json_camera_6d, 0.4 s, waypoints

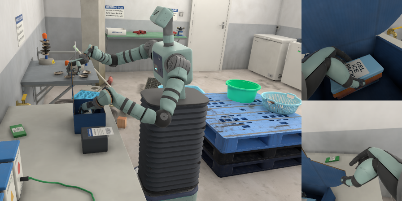R -450 -157 1567, 4 88 -48, -99 -2 -12, 21, tips 12 16 104, 13 63 105, 6 37 62. L -344 64 1455, -24 52 82, 95 -6 32, 36, tips 14 -7 105, 13 -72 105, 5 -38 53. Base. Camera 668, 6 -93 -36
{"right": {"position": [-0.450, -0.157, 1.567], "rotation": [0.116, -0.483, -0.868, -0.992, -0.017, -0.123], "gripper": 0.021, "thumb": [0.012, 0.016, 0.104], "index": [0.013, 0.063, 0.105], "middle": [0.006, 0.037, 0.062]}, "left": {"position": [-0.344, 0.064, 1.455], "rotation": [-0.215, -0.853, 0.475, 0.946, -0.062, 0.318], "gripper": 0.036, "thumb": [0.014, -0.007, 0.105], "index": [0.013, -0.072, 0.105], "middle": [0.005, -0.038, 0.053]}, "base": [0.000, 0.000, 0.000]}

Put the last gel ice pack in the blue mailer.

{"right": {"position": [-0.450, -0.157, 1.567], "rotation": [0.114, -0.484, -0.868, -0.992, -0.015, -0.121], "gripper": 0.021, "thumb": [0.013, 0.016, 0.104], "index": [0.013, 0.063, 0.105], "middle": [0.005, 0.037, 0.062]}, "left": {"position": [-0.345, 0.061, 1.454], "rotation": [-0.215, -0.855, 0.473, 0.946, -0.062, 0.317], "gripper": 0.039, "thumb": [0.014, -0.004, 0.105], "index": [0.013, -0.075, 0.105], "middle": [0.005, -0.037, 0.053]}, "base": [0.000, 0.000, 0.000]}
